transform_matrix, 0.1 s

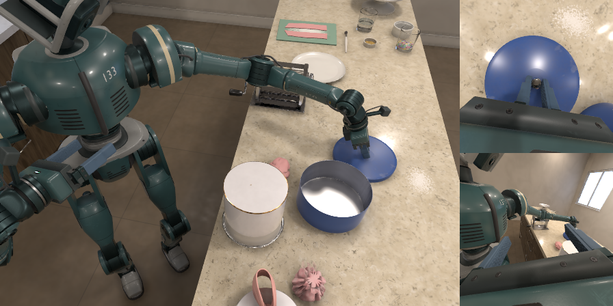R 337 -56 1274, -45 89 -7, 81 44 39, 110. L 477 697 949, 31 32 -89, 74 -68 1, 20. Camera 884 -72 1779, -57 36 -74, 54 84 -1
right matrix: -0.376 0.813 -0.445 0.337 -0.117 0.435 0.893 -0.056 0.919 0.387 -0.069 1.274; gripper: 0.110
left matrix: 0.599 0.736 0.315 0.477 0.662 -0.677 0.323 0.697 0.451 0.015 -0.892 0.949; gripper: 0.020

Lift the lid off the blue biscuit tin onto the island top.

right matrix: -0.375 0.813 -0.446 0.337 -0.116 0.436 0.893 -0.054 0.920 0.386 -0.069 1.273
left matrix: 0.599 0.742 0.301 0.478 0.668 -0.670 0.324 0.697 0.442 0.008 -0.897 0.945; gripper: 0.060
